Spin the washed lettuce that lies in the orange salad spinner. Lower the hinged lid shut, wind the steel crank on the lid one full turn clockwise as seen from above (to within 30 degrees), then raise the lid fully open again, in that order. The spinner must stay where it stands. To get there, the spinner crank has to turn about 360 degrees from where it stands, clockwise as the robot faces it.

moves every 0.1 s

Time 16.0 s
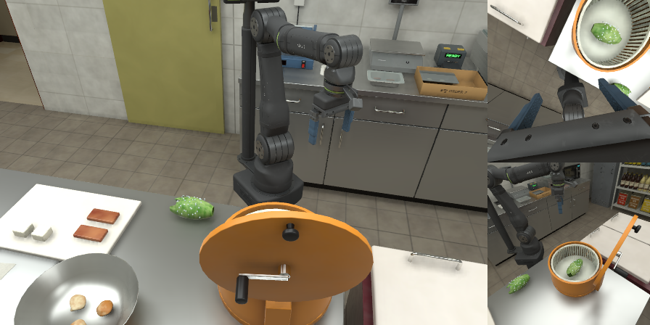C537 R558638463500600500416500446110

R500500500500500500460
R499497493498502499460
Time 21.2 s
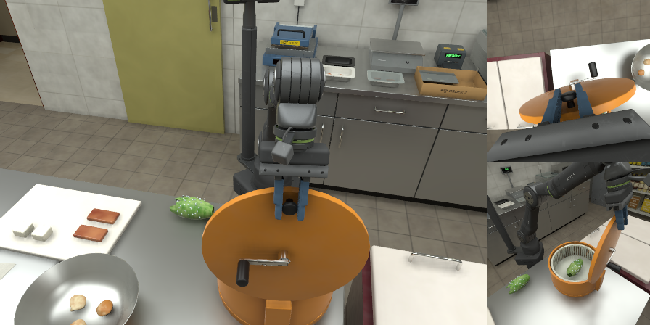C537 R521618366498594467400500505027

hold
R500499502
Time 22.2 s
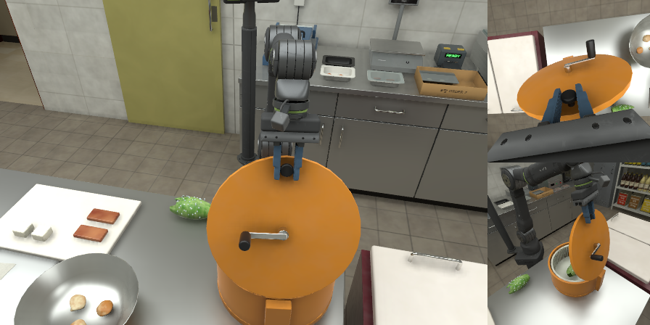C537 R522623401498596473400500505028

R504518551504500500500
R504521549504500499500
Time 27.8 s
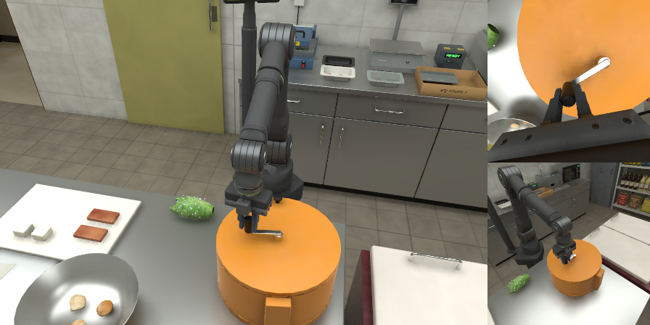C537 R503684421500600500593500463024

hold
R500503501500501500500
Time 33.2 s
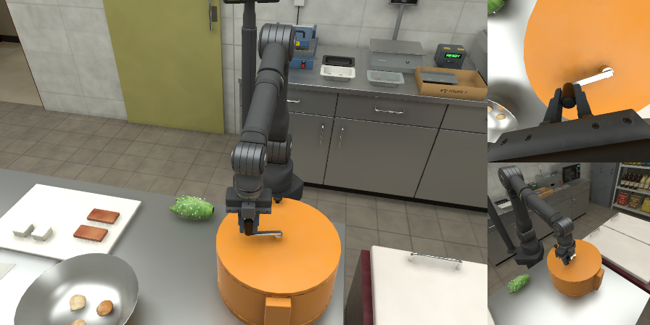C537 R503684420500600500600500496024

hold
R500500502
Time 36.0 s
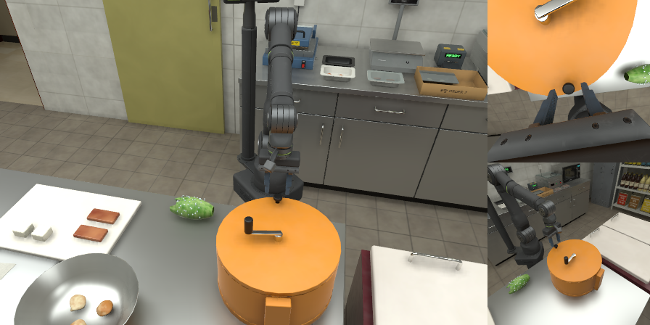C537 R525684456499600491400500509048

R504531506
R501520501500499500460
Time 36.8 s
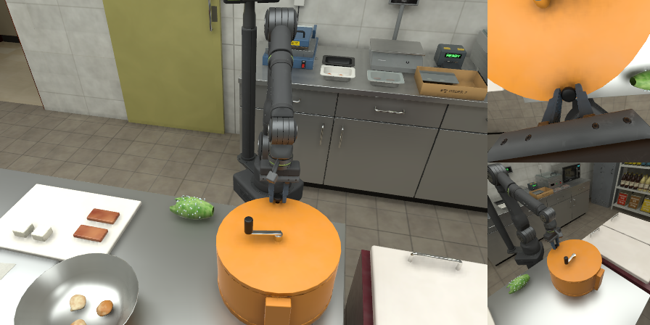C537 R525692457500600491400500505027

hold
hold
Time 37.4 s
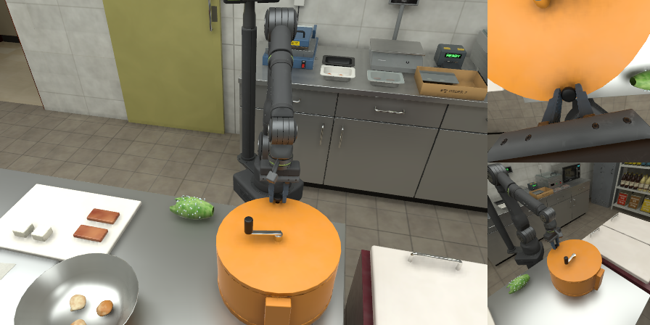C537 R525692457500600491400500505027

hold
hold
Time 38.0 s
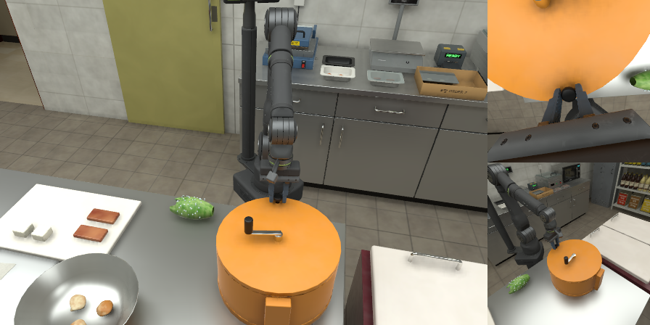C537 R525692457500600491400500505027

hold
hold
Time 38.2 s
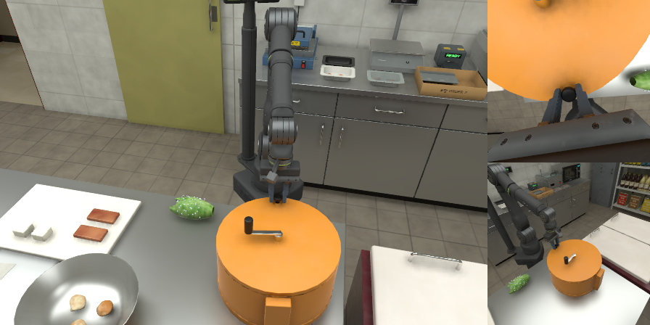C537 R525692457500600491400500505027

hold
hold
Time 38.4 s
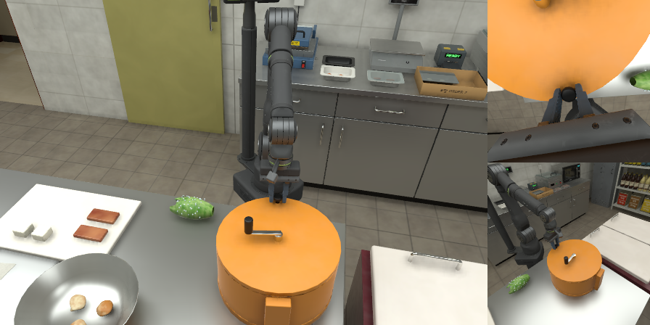C537 R525692457500600491400500505027

R500488498
R500475496499500500500
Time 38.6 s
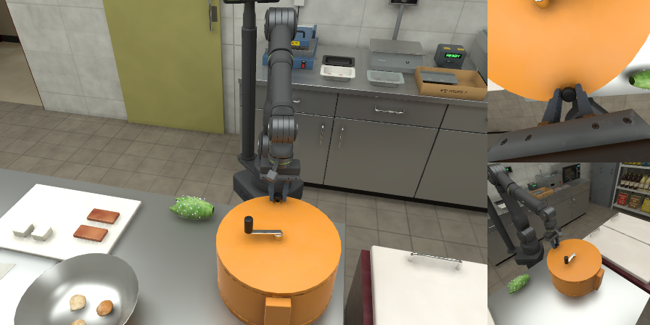C537 R525689457500600492400500505027

R500461492497500500500
R500453488496500500500
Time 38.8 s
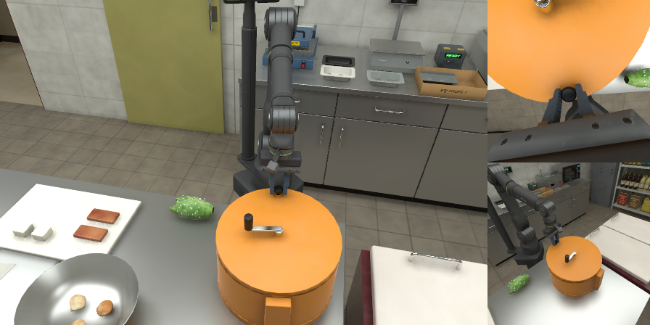C537 R525680455500600490400500505027

R499448483496500500500
R499446478496500500500
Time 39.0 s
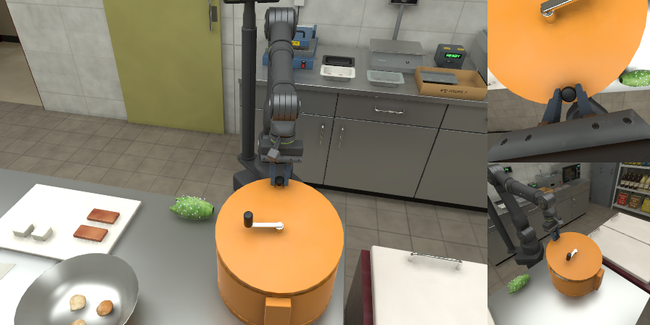C537 R525669452500599489400500505028

R499448474495500501500
R498450470495500501500
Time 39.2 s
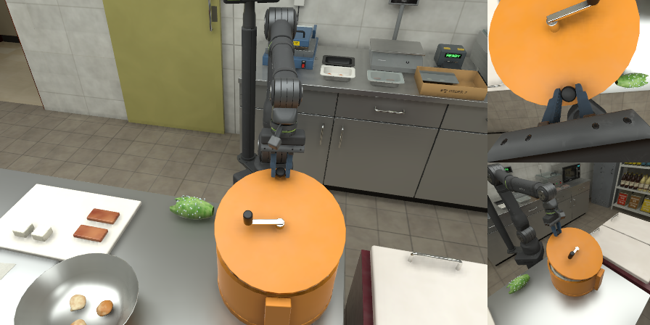C537 R525658447499599486400500506028

R498452466495500500500
R498455463495500500500
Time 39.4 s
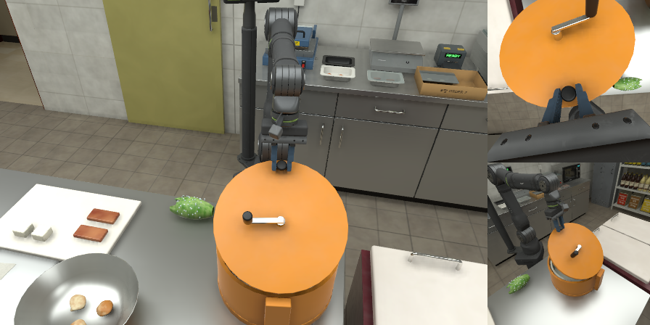C537 R524648440499599484400500505028

R497459460495500500500
R497461457495500500500
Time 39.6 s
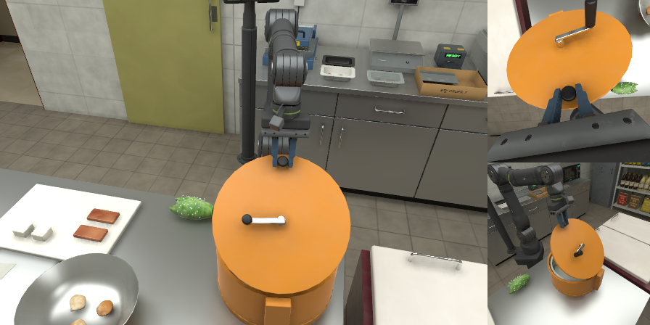C537 R524638432499598481400500505028

R497465454495500500500
R497469452495500501500
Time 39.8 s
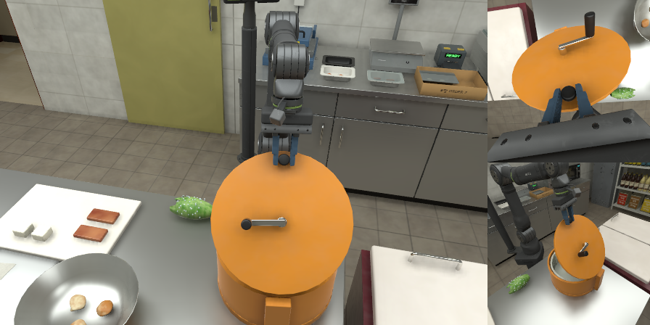C537 R523631422499598479400500505028

R496472449496500501500
R496476448496500500500
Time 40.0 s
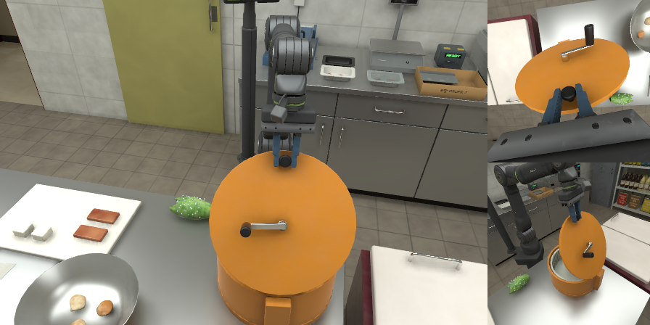C537 R523625412499597477400500505028

R496479444495500500500
R496483443495500500500
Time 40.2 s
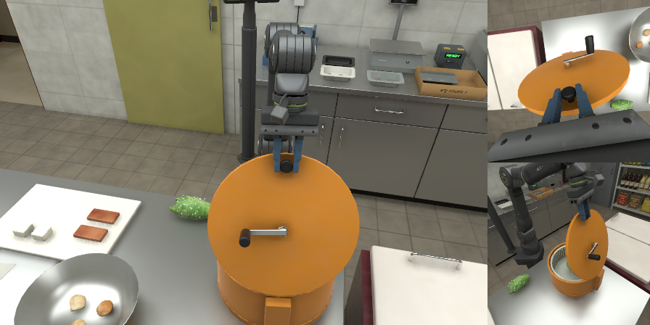C537 R522620401499597474400500505028

R496488443496500501500
R496492442496500501500
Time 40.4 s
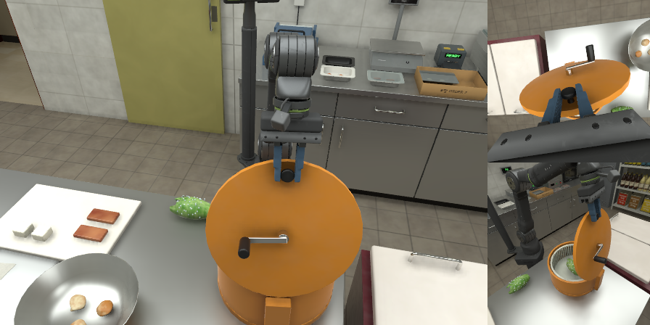C537 R522617389498596472400500505028

R496496444496500500500
R496500449496500500500
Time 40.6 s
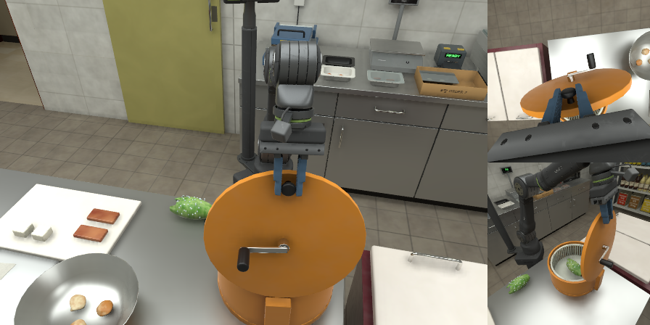C537 R521616377499595470400500505028

R496503461
R497504471498500500520
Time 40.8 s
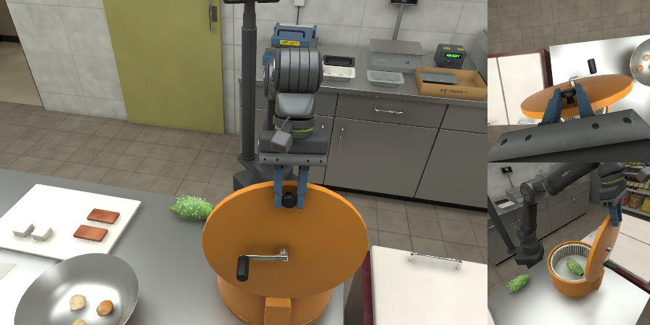C537 R521616370499595469400500505027

R498504483
hold
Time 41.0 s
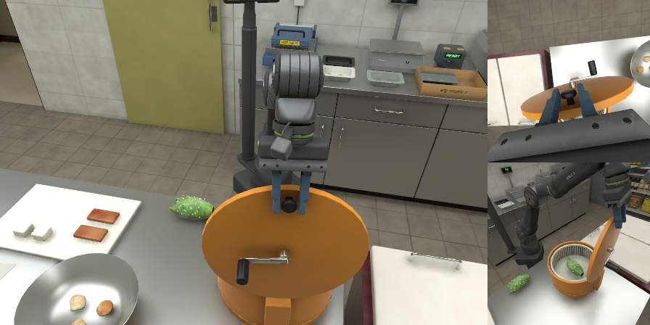C537 R520617368499595470400500505044

hold
R500497500
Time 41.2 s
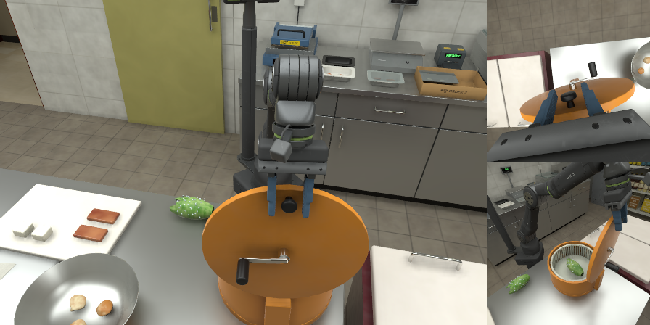C537 R520617368499595469400500505048

R500488500
R500479502499500500500
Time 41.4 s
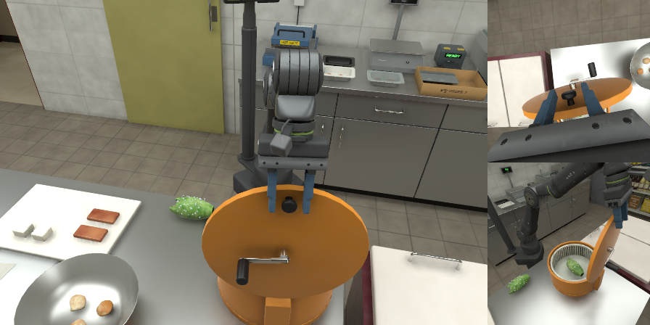C537 R520614368499595468400500505048

R500474507498500501500
R501473513496500501500
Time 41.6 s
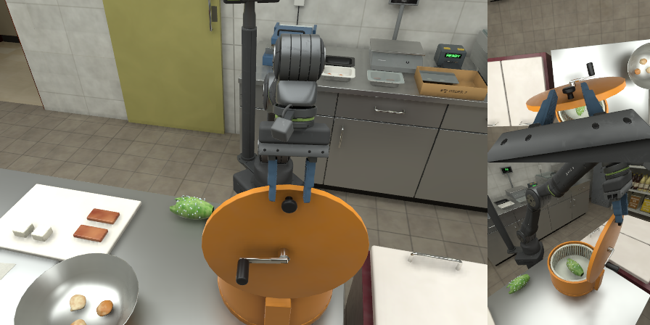C537 R520608370498594466400500505048

R502478520495500500500
R501488525494500500500
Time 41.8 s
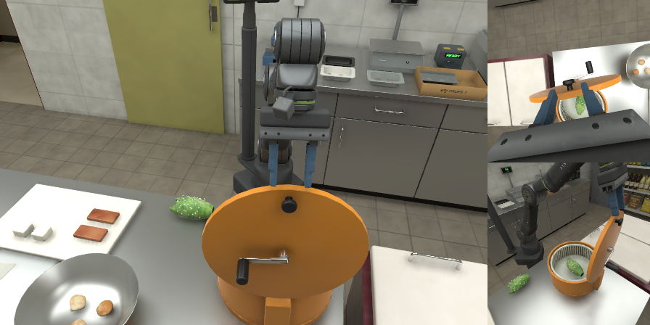C537 R521604374498593462400500505048

R501500527492500501500
R502513522490500501500
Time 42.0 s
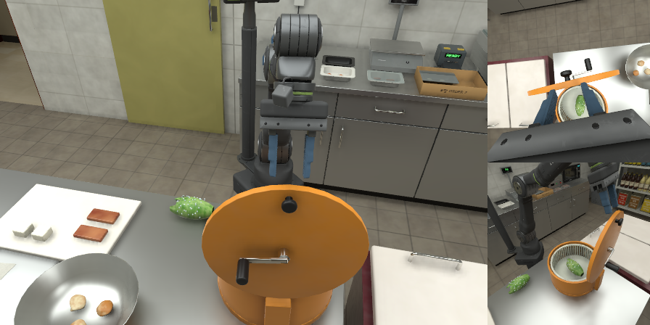C537 R521605380497590456400500505048

R501521513490500500500
R500524503491500500500
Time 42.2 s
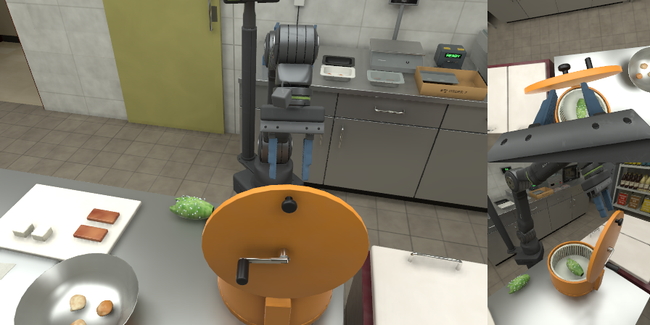C537 R521610382497586450400500505048

R499518491492500501500
R499510484492500501500
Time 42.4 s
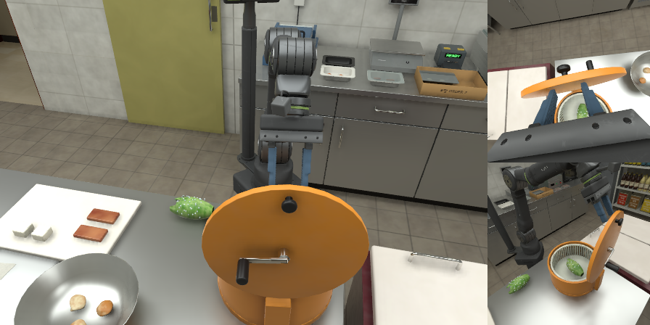C537 R521613379497583445400500505048

R499505476491500500500
R498502473489500500500
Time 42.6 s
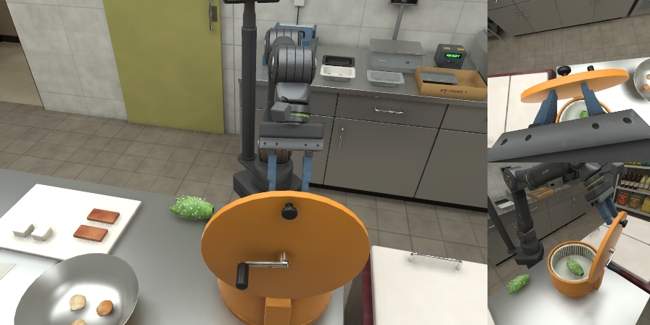C537 R521614374497579439400500505048

R498501475490500501500
R499501482492500501500
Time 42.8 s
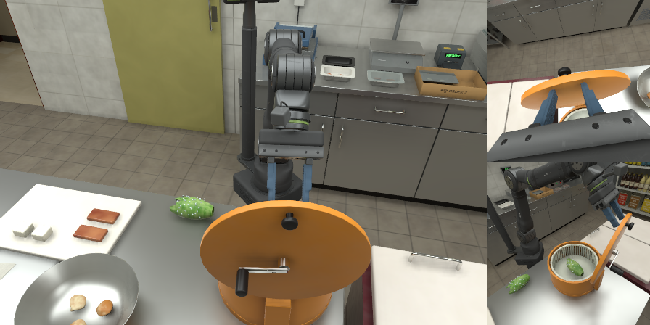C537 R520614369496575434400500505048

R500502486494500500500
R499501489495500500500
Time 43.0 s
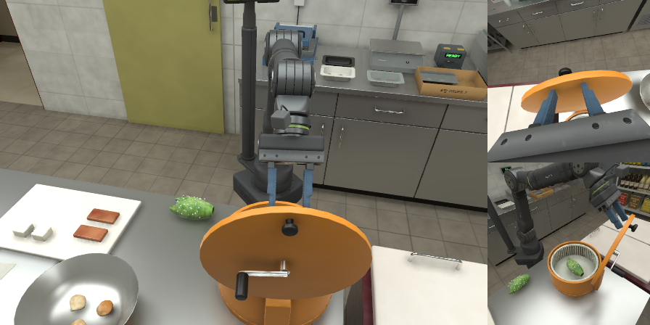C537 R520615366496572431400500505048

hold
hold
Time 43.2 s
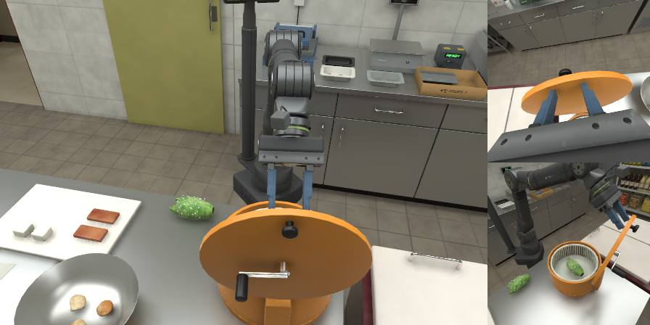C537 R520615366496571430400500505048

hold
hold
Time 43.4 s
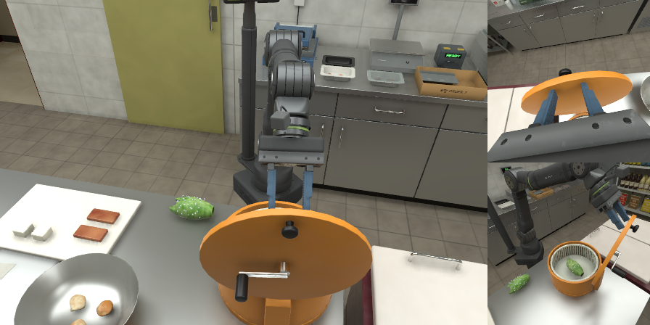C537 R520615366496571430400500505048

R501500509500500500540
R502499521500500500540
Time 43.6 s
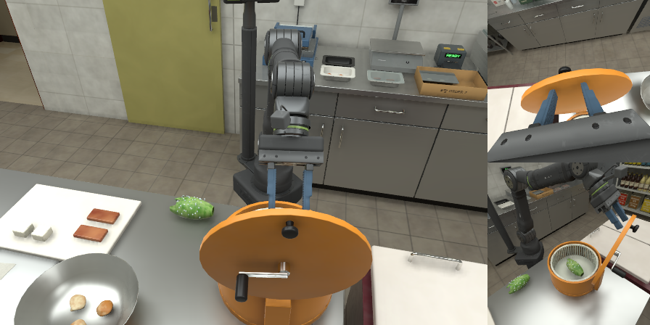C537 R520615368496571430400500505048

R502496536500500500540
R503496543500500500540
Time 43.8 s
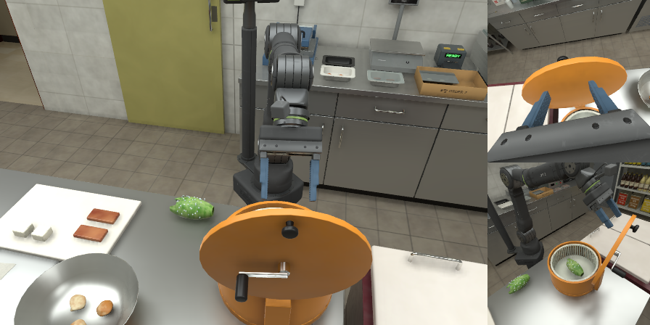C537 R521614376496571429400500505086

R503495548500500500535
R503497544
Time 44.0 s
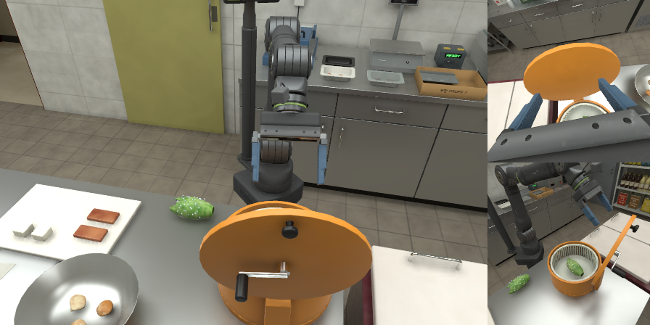C537 R521613387496570429400500505110

R502497534
R502498522
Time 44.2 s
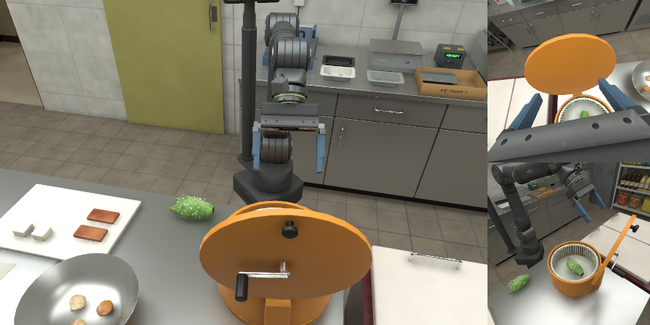C537 R522612393496571429400500505110

R501500512
hold
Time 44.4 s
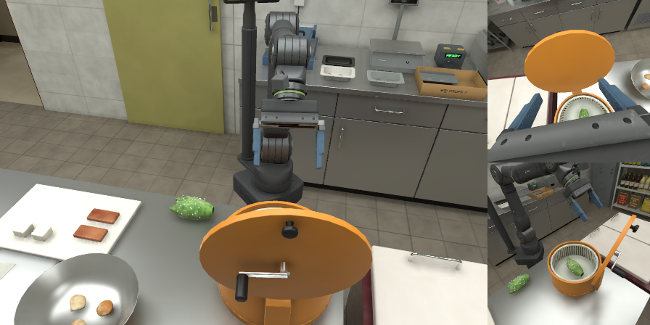C537 R522613395496571429400500505110

hold
R500499500
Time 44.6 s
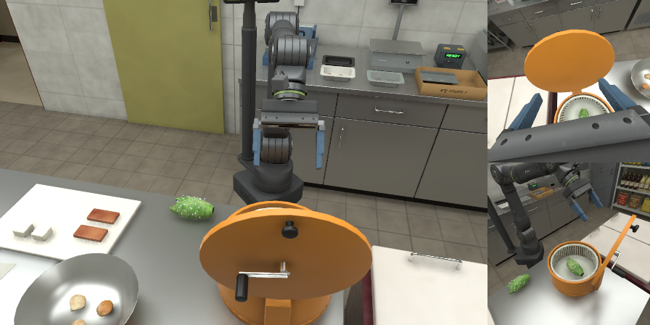C537 R522612395496571430400500505110

hold
hold
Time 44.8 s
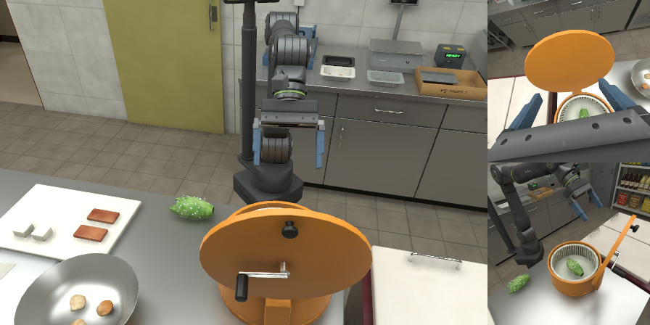C537 R522612395496571430400500505110

hold
hold
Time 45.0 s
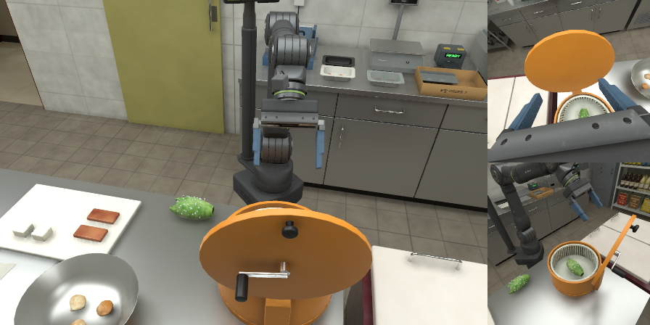C537 R522612395496571430400500505110

hold
hold
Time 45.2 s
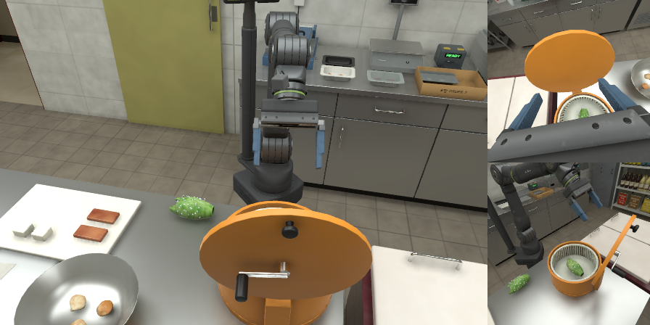C537 R522612395496571430400500505110

hold
hold
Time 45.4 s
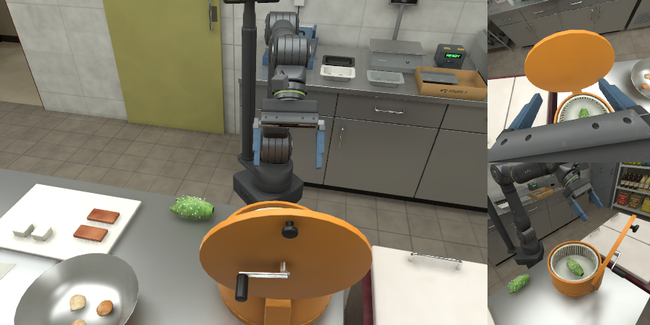C537 R522612395496571430400500505110

hold
hold
